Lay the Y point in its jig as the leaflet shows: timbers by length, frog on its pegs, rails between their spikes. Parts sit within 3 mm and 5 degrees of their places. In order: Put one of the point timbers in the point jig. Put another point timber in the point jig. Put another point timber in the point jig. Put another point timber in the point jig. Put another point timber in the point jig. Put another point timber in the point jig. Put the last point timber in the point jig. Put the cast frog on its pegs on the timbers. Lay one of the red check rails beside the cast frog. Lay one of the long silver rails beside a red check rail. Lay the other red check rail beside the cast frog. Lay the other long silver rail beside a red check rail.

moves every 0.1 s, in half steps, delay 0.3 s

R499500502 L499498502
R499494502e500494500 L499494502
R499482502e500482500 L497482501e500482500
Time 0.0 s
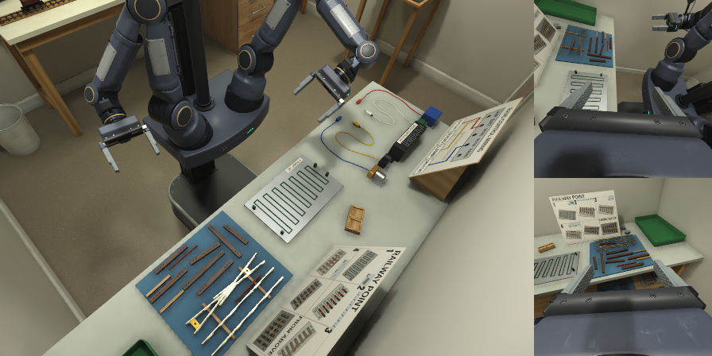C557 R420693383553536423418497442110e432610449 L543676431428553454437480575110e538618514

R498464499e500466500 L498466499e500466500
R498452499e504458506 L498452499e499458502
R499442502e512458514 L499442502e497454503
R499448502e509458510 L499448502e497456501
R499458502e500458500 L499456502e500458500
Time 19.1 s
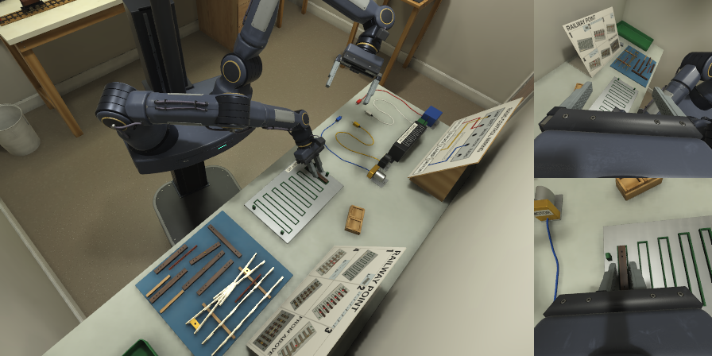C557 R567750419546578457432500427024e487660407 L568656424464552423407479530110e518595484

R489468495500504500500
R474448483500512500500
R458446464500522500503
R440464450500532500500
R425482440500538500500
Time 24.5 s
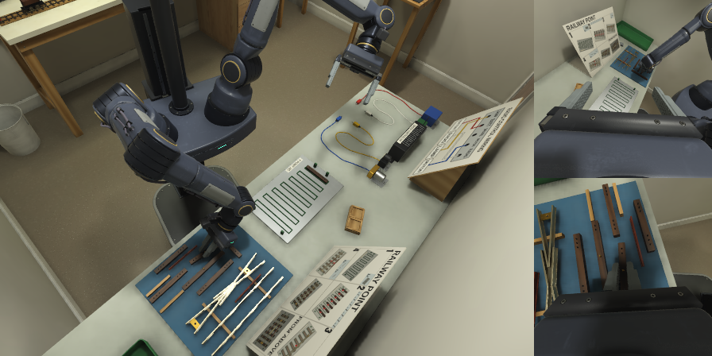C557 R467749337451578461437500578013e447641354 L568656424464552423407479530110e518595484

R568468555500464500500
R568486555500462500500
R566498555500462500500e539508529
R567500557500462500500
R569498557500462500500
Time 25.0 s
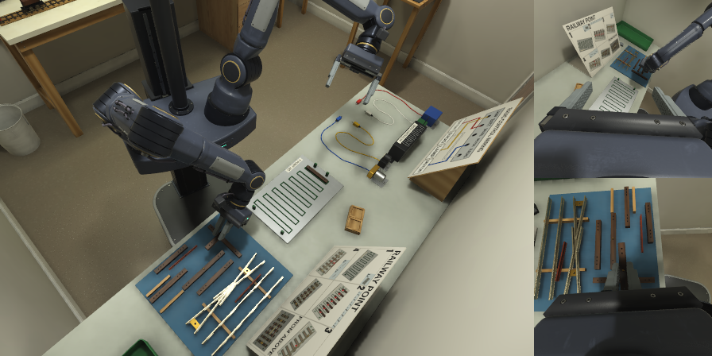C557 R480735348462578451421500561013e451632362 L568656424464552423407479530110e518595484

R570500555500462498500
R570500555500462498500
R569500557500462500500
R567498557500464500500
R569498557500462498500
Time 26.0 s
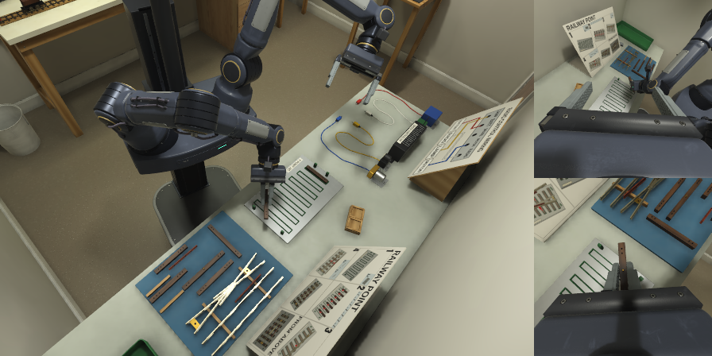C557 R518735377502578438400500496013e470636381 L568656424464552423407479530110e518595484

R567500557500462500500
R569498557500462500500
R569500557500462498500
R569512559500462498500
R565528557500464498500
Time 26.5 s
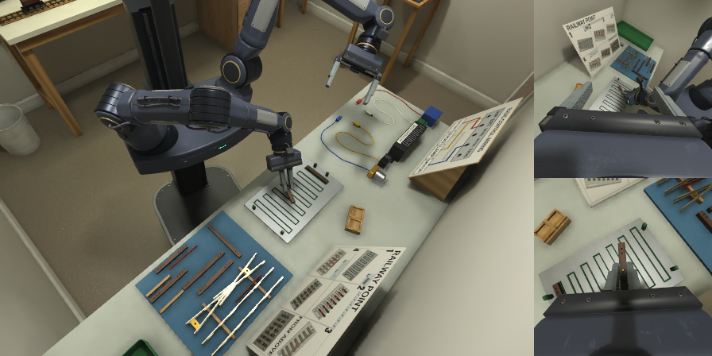C557 R537735393523578442408499462013e476640389 L568656424464552423407479530110e518595484

R560542552500466498500
R549550545500470500500
R529538528502482500500
R511524511
R500508502500498498500
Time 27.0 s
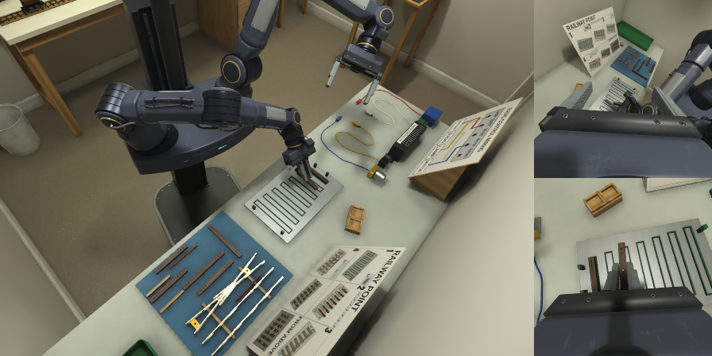C557 R556741408542578453426499433013e482648397 L568656424464552423407480530110e518595484

hold
hold
R498498500
hold
hold
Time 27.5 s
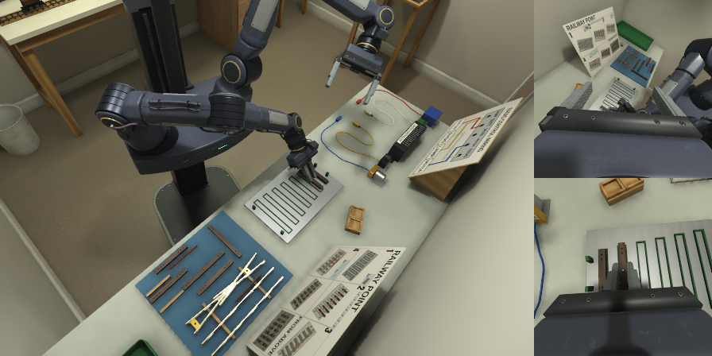C557 R560747411546578457432500427013e484653399 L568656424464552423407479530110e518595484

R498502500
R498506500
R498510500
R498512502
R498510502
R498506502
R498504500
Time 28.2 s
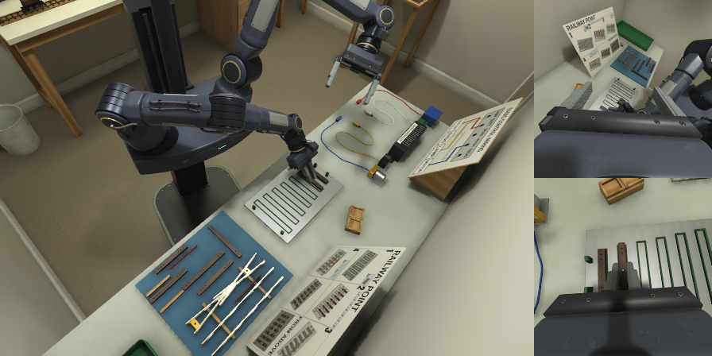C557 R560748411546578457432500427013e484654399 L568656424464552423407479530110e518595484

R498504500502500500500
hold
hold
R496504499
hold
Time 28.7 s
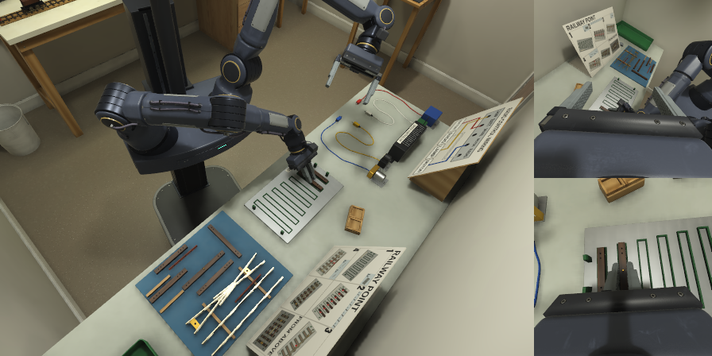C557 R560749411546578457432500427013e484655399 L568656424464552423407480530110e518595484

hold
hold
hold
R498498500500500500500
hold
hold
hold
R498498500500500500511
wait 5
R496496501
R496490501
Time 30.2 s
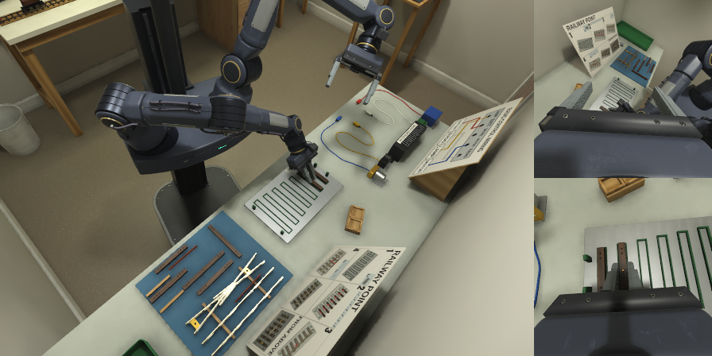C557 R560749411545578457432500427022e484655399 L568656424464552423407479530110e518595484

R490478497500498500500
R476458485500492500500
R457446470500486500503
R435456455502478500500 L496498499
R419474443502472502500
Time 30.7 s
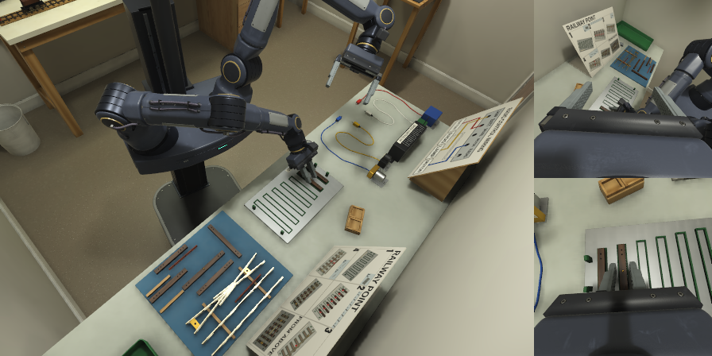C557 R559747411546578457432500427024e484653398 L568656424464552423407479530110e518595484

R411490438500470502500
R411498440500470502503
R411500440502468502500
R413500441502470502500
R413500441500470502500
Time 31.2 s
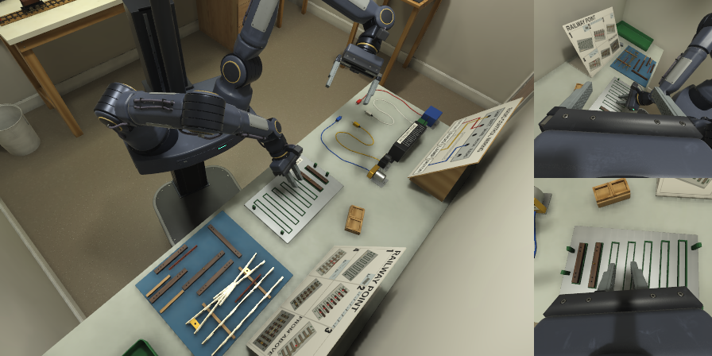C557 R543738399553579468449500414027e470637380 L568656424463552423407479530110e518595484

R413500442500470502500
R413498442502470502500
R411498440502468502500
R411500438500468500500
R413500441500470500500
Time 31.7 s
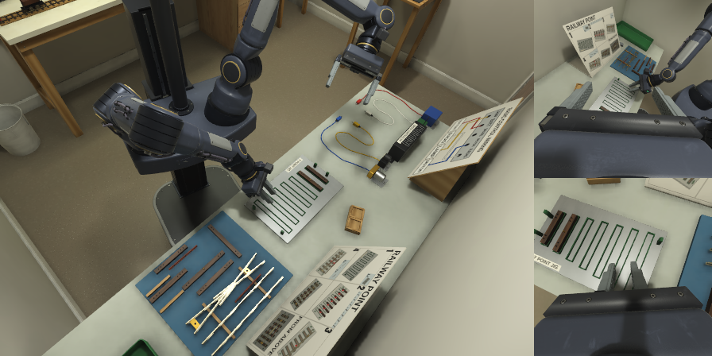C557 R519739383558580485475500403027e448631360 L568656424463552423407479530110e518595484

R409500440500470502500
R413498441500470502500
R409500438500468502500
R413500441500468502500
R409500438500468502500
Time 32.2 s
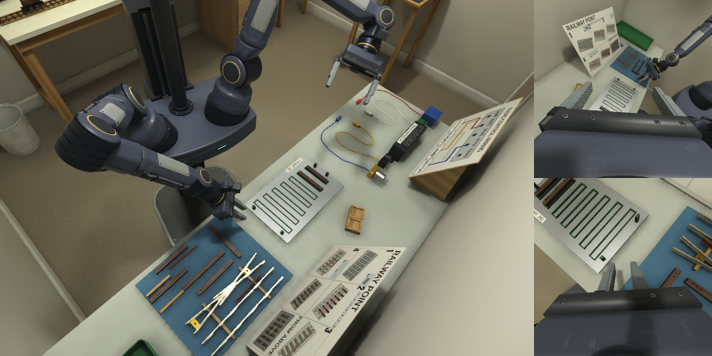C557 R496739367559581502504500400027e418628349 L568656424463552423407479530110e518595484

R409498440500470500500
R411500440500470500500e431510503
R413500442500468502500e445514503
R411500440500468502500
R411498440500468502500
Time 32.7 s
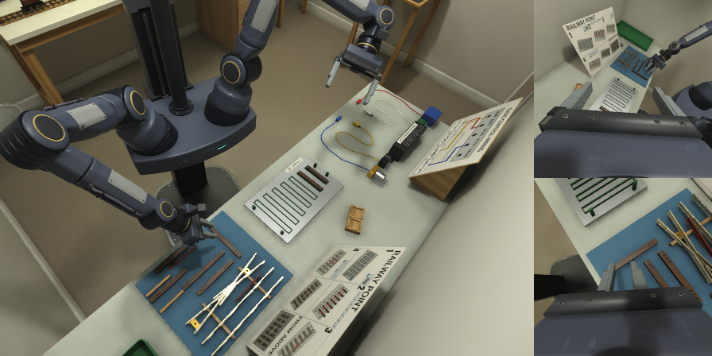C557 R472739350555581518533499405027e393628348 L568656424463552423407479530110e518595484

R411498440500470502500
R413500442500470502500
R414502445500470502500
R424504450500472502500
R446504465500482502500
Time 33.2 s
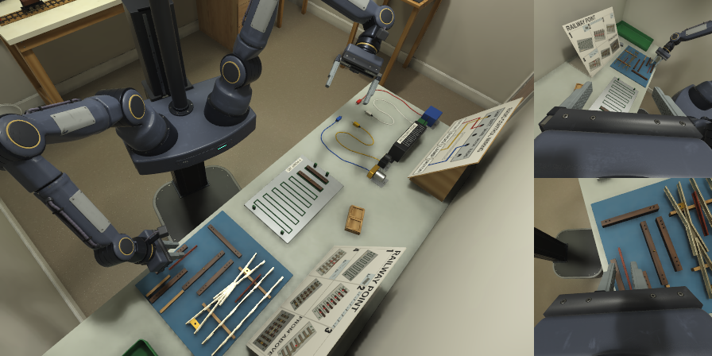C557 R448739333546582533558499419027e381632349 L568656424464552423407480530110e518595484

R470504482500490500500
hold
hold
hold
hold
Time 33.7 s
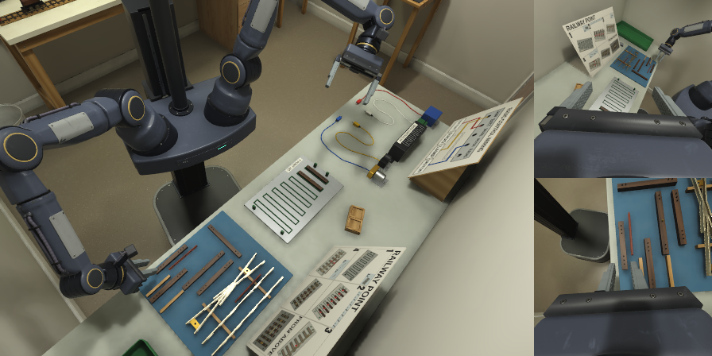C557 R431740322538583541573500432027e379637347 L568656424464552423407480530110e518595484

hold
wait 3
R511508509
R520520519e503510494
R527528528e505514491
R528530530e507514491
